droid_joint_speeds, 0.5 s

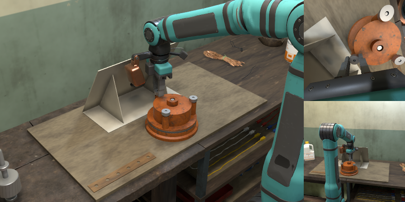R joints 0 -5 120 0 66 -74, 571 1 123, 0 0 -100, -96 27 0, 27. Camera -311 791 841, 64 -55 -54, -65 -76 0

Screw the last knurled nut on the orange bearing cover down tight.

[0.00, 0.00, 0.00, 0.01, 0.00, -1.68, 0.62]
